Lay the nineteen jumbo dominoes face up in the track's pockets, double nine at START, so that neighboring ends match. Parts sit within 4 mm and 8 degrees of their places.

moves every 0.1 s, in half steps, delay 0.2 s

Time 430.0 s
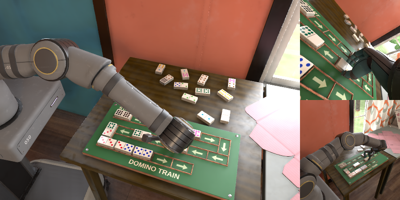C545 R523651350500600500537500593029t513519605i518561606m504561605e450576355

R498466498
R500478500
hold
hold
R500498500
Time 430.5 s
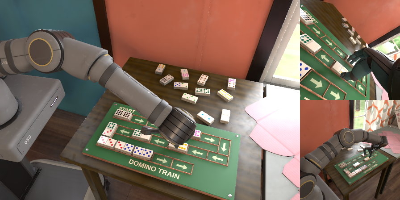C545 R522644350500600500538500593039t513514605i518565606m504566605e449571356

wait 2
B500502497
B500509486
B500518472
B500529457
B500537444
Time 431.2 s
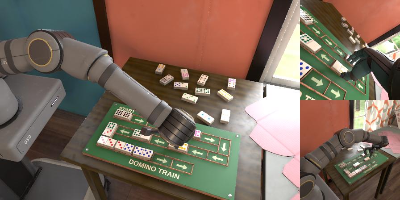C545 R522644348500600500540500592039t513514605i518565606m504566605e449571356

B501544433
B502548426
B502550423
B502550422
B502548425
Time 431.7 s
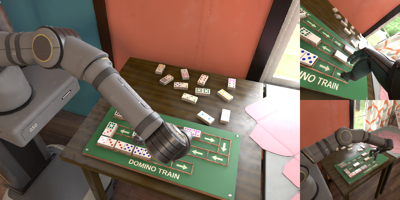C545 R521643336500600500559500581039t513514605i518565606m504566605e451571359

B502544432
B501538442
B500530454
B500521468
B500511483
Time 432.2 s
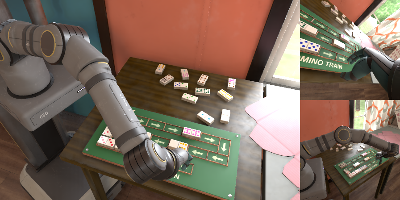C545 R516644323500600500576500565039t513514605i518565606m504566605e454571362

B501508488
B504515479
B509529461
B513541446
B514547437
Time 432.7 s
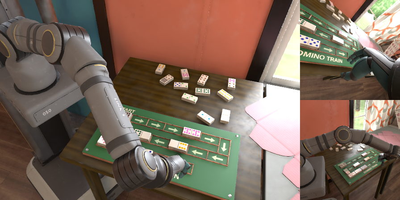C545 R514643318500600500581500558039t513514605i518565606m504566605e455571362

B514546437
B512540445
B509529461
B504515480
hold
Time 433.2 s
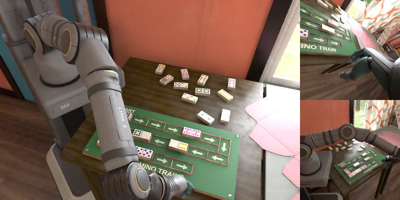C545 R514644306500600500591500540039t513514605i518565606m504566605e464571361

hold
hold
hold
hold
hold
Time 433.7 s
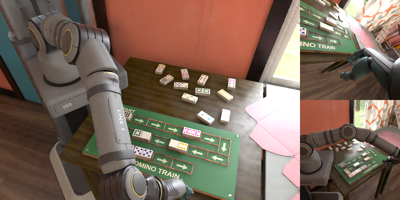C545 R513644304500600500592500539039t513514605i518565606m504566605e466571361

R504498508500502500500
R514500520500506500500
R534500550500514500500
R553500580500522500500
R575500613500530500500
R585500631500534500500
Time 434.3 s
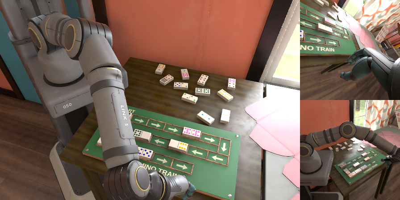C545 R516644308500600500594500535039t513514605i518565606m504566605e468568364

R593500641500536500500
R593500643500538500500
R595502643500538500500
R593502643500538500500
R593502643500538500500
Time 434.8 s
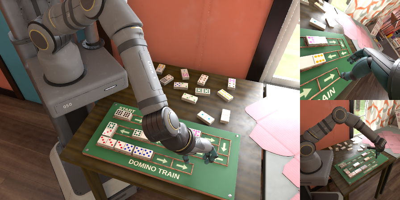C545 R535644335500600500599500511039t513514605i518565606m504566605e475553385

R593500641500538500500
R593504639500536500500
R589510631500534498500
R573520607500530498500
R553526578500522498500
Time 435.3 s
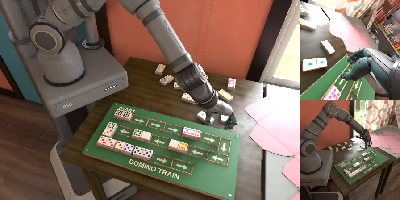C545 R556645367499600500598501482039t513514605i518565606m504566605e479551406

R530524544
R512518518500506500500
R502510502
hold
hold
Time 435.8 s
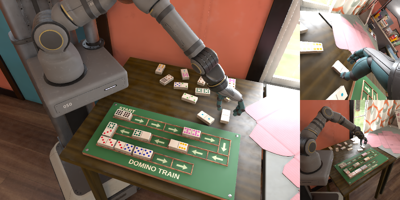C545 R567650383500600500594500467039t513514605i518565606m504566605e484560421

hold
R500514500
R500528500t500505500i499497500m500497500
R500534500t500507500i499494500m500495500
R498526498m500495500
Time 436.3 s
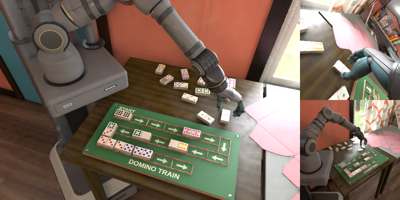C545 R567652384500600500594500467039t513514605i518565606m504566605e484561422

R498516498t500505500i500494500m500495500
Rt500505500i500494500m500495500
Rt500502500i500494500m499495500
Rt500500499i500499500m499495500
Rt500506498i500496498m500499499
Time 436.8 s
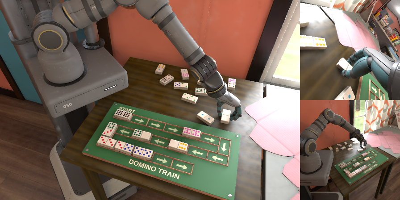C545 R567656384500600500594500467025t513520605i517558606m504559606e486564420

R498498498t501512497i500493498m500498499
R498490498t501517496i500491497m500498498
R498476498m500497499
R498456498500498500500t501514497i500490498m500496499
R490442494500492500500
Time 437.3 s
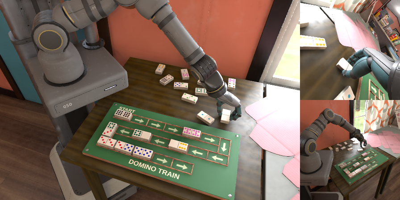C545 R567655383500600500594500467023t513521604i518557605m503558605e485563420

R472446484502478500500
R448458474502462500500
R422478461502444500500
R404488455500428500500
R392496449500418498500
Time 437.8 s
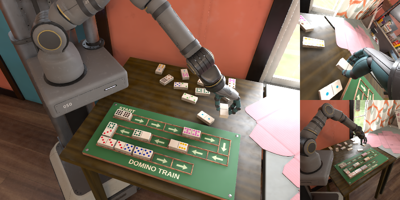C545 R562646381500600500598500481023t512521605i518557606m503558605e481554416

R388498449500414498500
R386500447500414500500
R386500447500414502500
R384500445502414502500
R384502445502414502500
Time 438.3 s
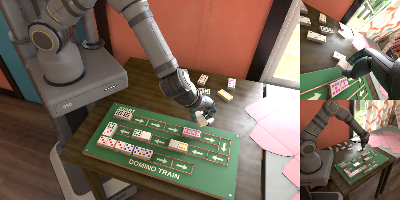C545 R538645370501600499591499542023t512521605i518557606m503558605e473545397

R386504445502416502500
R392508449500422502500
R412512457500436502500
R434516470500452502500
R462516482500472504500
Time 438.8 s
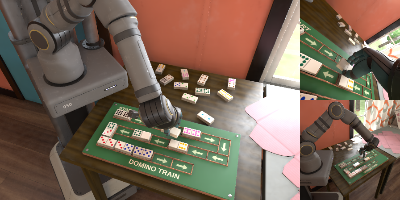C545 R515645359501600500549499587023t512521605i518557606m503558605e471548386

R482512490500486502500
hold
hold
hold
R498508500500504500500
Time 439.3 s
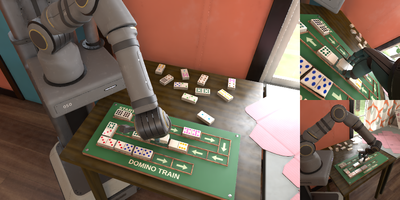C545 R508648356500600500533500594023t512521605i518557606m503558605e472551382

R498516500500508500500
R498520500500508500500t503514496i499490497m501495498
R498516500
R498512500
R498508500
hold
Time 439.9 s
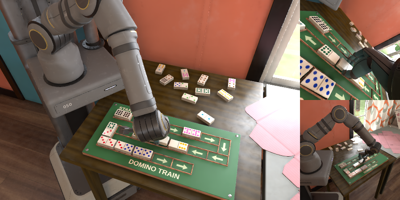C545 R508651356500600500537500593023t513521605i518557606m504558605e473552382

hold
hold
R500502498t500507499i500495499m500498500
Rt501500500i500500501m500499500
Rt500499500i500501500m500501500
R498498500t500499500i500502500m500502500
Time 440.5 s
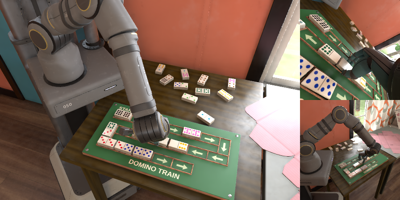C545 R508652356500600500537500593023t513521604i518557606m504558605e473553381

R498492500t500498499i500502499m500503499
R498484502t500497500i500503500m500503500
R500470508500496500500t500494500i500507500m500506500
R502462522500490500500i500506500
R506464556500476500500
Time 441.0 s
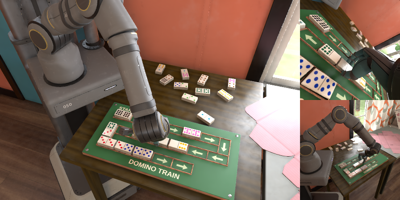C545 R508651356500600500537500593029t513518604i518560606m504561605e473552381

R511472594500460500500m499501500
R515484632500446500500
R517492654500436500500
R517498664500432502500t499500500
R519498666502430502500
